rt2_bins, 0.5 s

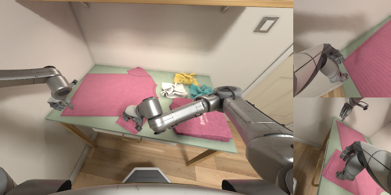R 417 84 846, 0 0 -100, 53 85 0, 48, tips 13 19 134, 25 84 135, 6 82 135, -11 82 131. L 521 514 851, 0 0 -100, -15 -99 0, 43, tips 14 -21 134, 25 -80 136, 6 -80 135, -11 -81 131. Base. Head 0 49. Camera 133 2 1387, 66 0 -75, 0 -100 0

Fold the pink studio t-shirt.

0 124 132 111 128 128 128 160 128 129 128 128 127 128 128 127 128 128 128 128 129 148 107 127 128 147 149 128 128 128 128 128 128 128 128 128 128 128 128 128 128 128 128 128
